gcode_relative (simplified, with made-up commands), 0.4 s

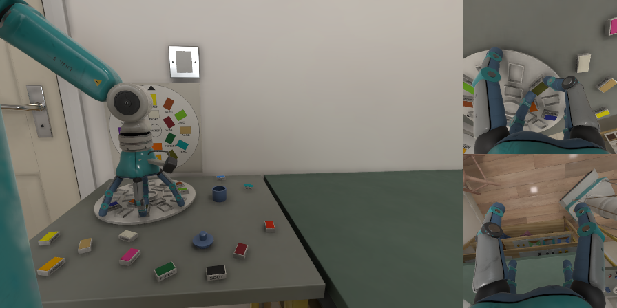R 360 -454 255, 0 0 -100, 0 100 0, 126, tips 0 -73 123, 72 0 123, 0 72 123, -72 0 123. L 268 497 23, 0 0 -100, -44 -90 0, 22, tips 0 17 123, 75 0 122, 0 -18 123, -76 0 122. Base. Head 49 15. Camera 138 70 244, 64 73 -25, 75 -66 0

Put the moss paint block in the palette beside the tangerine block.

T2 G91 G1 X0.9 Y0.1 Z0.5 A-0.1 B0.2 C0.2 S22.8
T2 M100 (thumb) 0.0 11.8 4.8
T2 M100 (middle) 0.0 -15.1 6.2
